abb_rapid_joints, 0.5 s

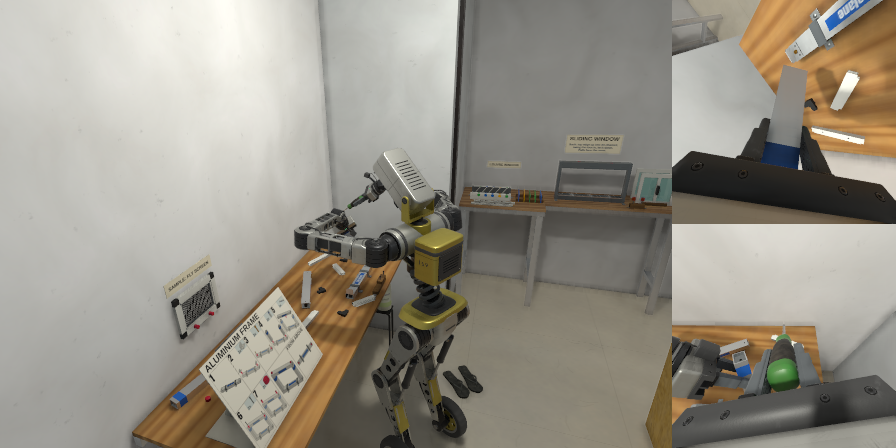R joints 81 46 -58 108 -111 67 15, 552 -112 361, 67 47 -57, 64 -75 14, 28. L joints 95 31 -95 100 -95 46 -125, 509 -18 221, 34 -56 -76, 38 82 -43, 39. Torso joints 420. Base. Camera -946 1119 1061, 74 -54 -39, -61 -79 -6
T_ROB_R: MoveAbsJ [81.2,45.7,-57.6,107.8,-111.1,66.6,15.3], vmax, fine, tool0;
T_ROB_R: g_MoveTo 28.2;
T_ROB_L: MoveAbsJ [95.1,31.1,-95.4,99.9,-95.0,46.4,-125.0], vmax, fine, tool0;
T_ROB_L: g_MoveTo 38.9;
Set_torso [420.0];
Set_base [0.0,0.0,0.0];

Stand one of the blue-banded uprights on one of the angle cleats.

T_ROB_R: MoveAbsJ [81.1,45.7,-57.6,107.9,-111.3,66.4,15.4], vmax, fine, tool0;
T_ROB_R: g_MoveTo 0.0;
T_ROB_L: MoveAbsJ [93.5,26.2,-98.5,102.5,-105.9,42.4,-134.5], vmax, fine, tool0;
T_ROB_L: g_MoveTo 28.5;
